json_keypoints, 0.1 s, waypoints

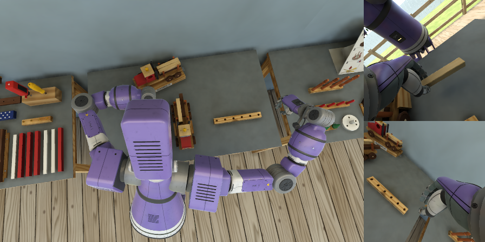R 445 -520 237, 0 0 -100, 88 48 0, 15, tips 15 32 125, 24 62 126, 6 61 125, -10 41 66. L 303 104 80, 0 0 -100, 97 25 0, 16, tips 16 -32 124, 23 -63 125, 6 -63 125, -10 -41 58. Base. Camera 80 -97 1181, 24 4 -97, 15 -99 0
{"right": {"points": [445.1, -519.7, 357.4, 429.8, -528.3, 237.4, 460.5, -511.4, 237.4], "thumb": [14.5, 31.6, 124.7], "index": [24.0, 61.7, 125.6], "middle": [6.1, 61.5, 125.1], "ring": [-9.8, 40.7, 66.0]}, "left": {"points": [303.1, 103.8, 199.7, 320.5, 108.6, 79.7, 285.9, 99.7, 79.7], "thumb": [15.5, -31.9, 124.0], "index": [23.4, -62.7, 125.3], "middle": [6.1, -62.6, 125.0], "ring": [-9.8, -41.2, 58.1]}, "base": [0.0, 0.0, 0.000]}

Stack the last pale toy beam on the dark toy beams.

{"right": {"points": [445.2, -519.6, 356.7, 429.8, -527.7, 236.7, 461.1, -510.7, 236.8], "thumb": [14.6, 31.6, 123.7], "middle": [6.1, 61.6, 125.2], "ring": [-9.8, 40.7, 66.1]}, "left": {"points": [331.3, 84.7, 221.7, 340.8, 90.1, 101.7, 321.8, 80.1, 101.7], "thumb": [17.3, -50.7, 117.4], "index": [22.7, -52.9, 122.3], "middle": [5.6, -53.0, 121.1], "ring": [-9.8, -42.1, 56.3]}, "base": [0.4, 0.0, 0.000]}
